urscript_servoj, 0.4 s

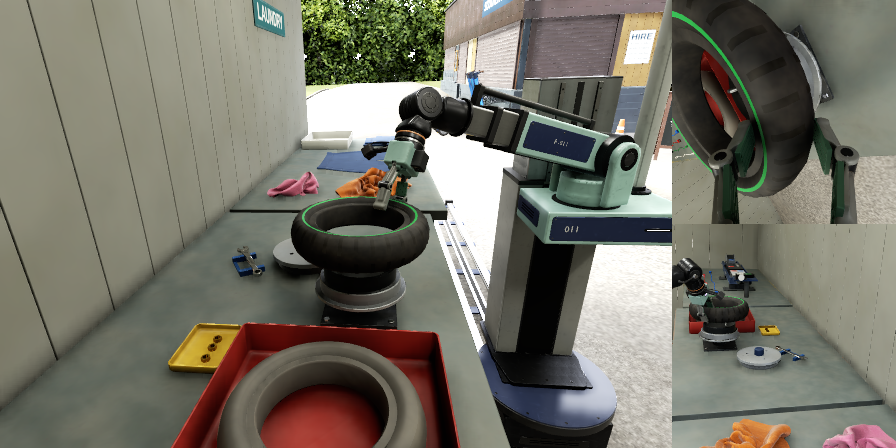R joints 64 105 43 43 19 -76 56, 389 -540 175, 49 -29 -82, -71 41 -57, 55. Torso joints 528. Base. Camera 1134 -547 429, -93 -13 -36, -12 99 -3
servoj([1.1249, 1.8401, 0.043, 0.043, 0.3358, -1.3338, 0.9747])
rq_move(109)
set_torso([0.528])
set_base([0.000, 0.000, 0.0000])

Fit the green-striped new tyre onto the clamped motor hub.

servoj([1.1346, 1.7841, 0.036, 0.036, 0.3725, -1.2552, 0.9409])
rq_move(135)
